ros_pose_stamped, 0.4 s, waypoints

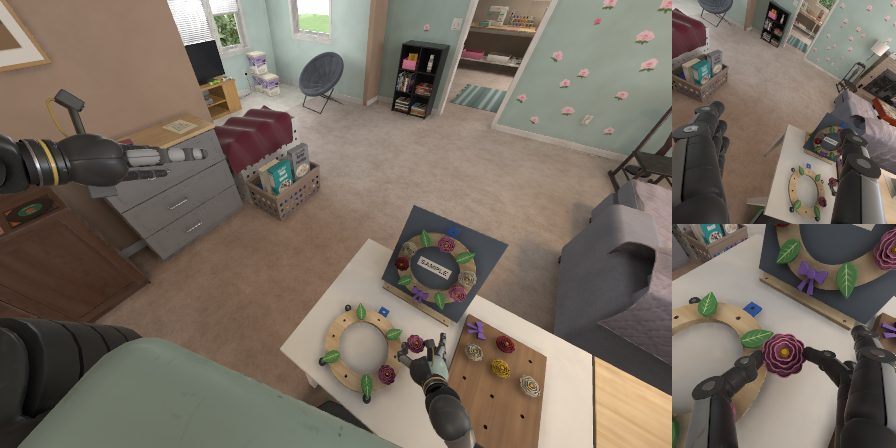R 411 -126 92, 73 21 -65, 37 -92 12, 41, tips 0 -30 144, 23 81 144, 0 28 146, -23 78 145. L 396 447 617, 88 -21 -43, -6 -94 34, 126, tips 0 76 145, 23 -74 147, 0 -74 147, -23 -74 147. Base. Camera 126 28 861, 64 23 -73, 34 -94 0
right_pose: {position: {x: 0.4108, y: -0.1262, z: 0.0919}, orientation: {x: -0.887, y: -0.195, z: -0.419, w: 0.026}}
right_gripper: {position: 0.0411}
right_thumb: {thumb_x: 0.0000, thumb_y: -0.0304, thumb_z: 0.1441}
right_index: {index_x: 0.0230, index_y: 0.0813, index_z: 0.1440}
right_middle: {middle_x: 0.0000, middle_y: 0.0285, middle_z: 0.1457}
right_ring: {ring_x: -0.0230, ring_y: 0.0782, ring_z: 0.1453}
left_pose: {position: {x: 0.3956, y: 0.4473, z: 0.6166}, orientation: {x: 0.842, y: 0.064, z: 0.510, w: 0.164}}
left_gripper: {position: 0.1261}
left_thumb: {thumb_x: 0.0000, thumb_y: 0.0757, thumb_z: 0.1449}
left_index: {index_x: 0.0230, index_y: -0.0741, index_z: 0.1465}
left_middle: {middle_x: 0.0000, middle_y: -0.0741, middle_z: 0.1465}
left_ring: {ring_x: -0.0230, ring_y: -0.0741, ring_z: 0.1465}
base: {forward: 0.0000, left: 0.0000, turn_left: 0.000}

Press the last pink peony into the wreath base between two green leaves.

right_pose: {position: {x: 0.4702, y: -0.0216, z: 0.0882}, orientation: {x: -0.867, y: -0.271, z: -0.412, w: 0.066}}
right_gripper: {position: 0.0265}
right_thumb: {thumb_x: 0.0000, thumb_y: 0.0020, thumb_z: 0.1304}
right_index: {index_x: 0.0230, index_y: 0.0809, index_z: 0.1442}
right_middle: {middle_x: 0.0000, middle_y: -0.0188, middle_z: 0.1207}
right_ring: {ring_x: -0.0230, ring_y: 0.0787, ring_z: 0.1451}
left_pose: {position: {x: 0.3962, y: 0.4480, z: 0.6161}, orientation: {x: 0.842, y: 0.063, z: 0.510, w: 0.164}}
base: {forward: 0.0002, left: 0.0001, turn_left: 0.000}
